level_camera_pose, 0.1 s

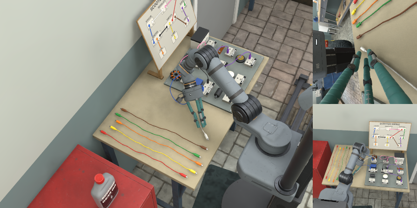R 130 1621 1003, 25 64 -72, -93 37 1, 24. Base. Camera 1653, -5 82 57, 100 6 0
R532905501525564428407537501024 B500500500

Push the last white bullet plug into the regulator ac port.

R534906498525564428408538502024
